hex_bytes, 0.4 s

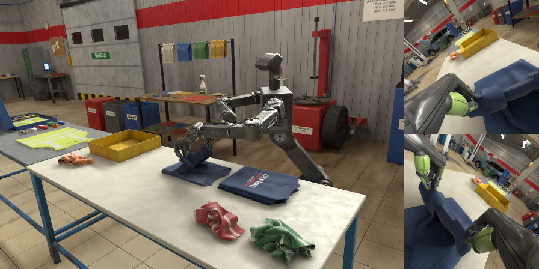R -7 586 1710, -20 98 -4, -94 -18 28, 1, tips 16 37 125, 22 53 126, 4 52 126, -13 48 122, -28 49 109. L -138 586 1564, -7 98 19, 80 16 -57, 0, tips 14 -38 125, 22 -53 126, 3 -54 126, -13 -49 123, -27 -49 109. Base. Camera 729, -2 29 96, 100 6 0

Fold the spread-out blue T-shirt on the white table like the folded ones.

89561395375980F731FFF8008008008008008008008008008008008008008008007C2A0693C93D8017F5FFF800800800800800800800800800800800800800800800800800800
